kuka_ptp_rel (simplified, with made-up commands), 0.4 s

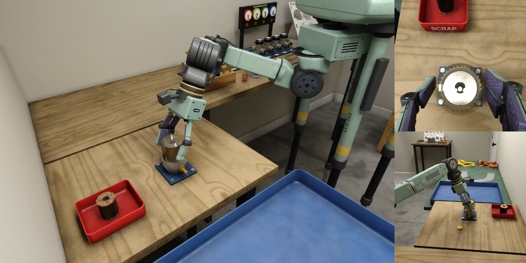R joints 29 105 -75 101 -93 84 51, 762 241 81, 42 19 -89, 41 -91 0, 74. Torso joints 577. Base. Camera 789 769 463, -15 -83 -54, -98 21 -5

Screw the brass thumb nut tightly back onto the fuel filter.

PTP_REL {A1 0.82, A2 2.96, A3 4.83, A4 -2.41, A5 7.22, A6 5.15, A7 -8.77}
GRIP(42.0)
